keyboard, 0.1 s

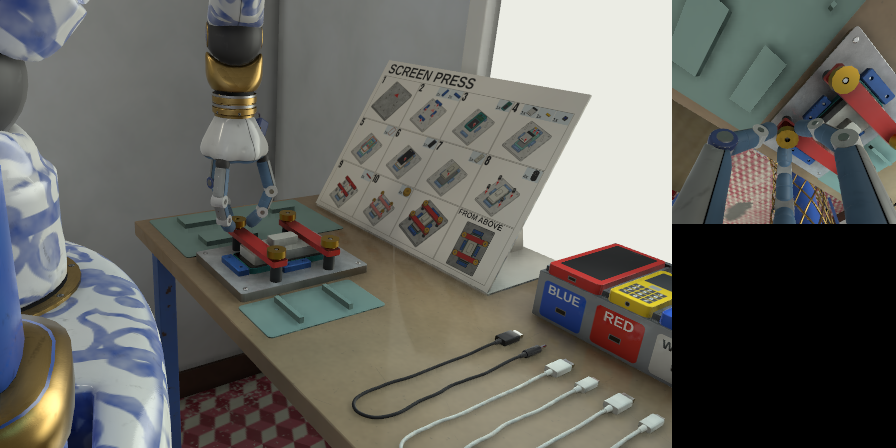R -127 300 811, 1 100 1, 70 0 -72, 24, tips 0 -18 146, 19 11 147, -17 11 146. Base. Camera 359, 2 35 94, 100 -6 0

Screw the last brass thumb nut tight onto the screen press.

> q11 z4 thumb 0 -1 0 index 1 0 0
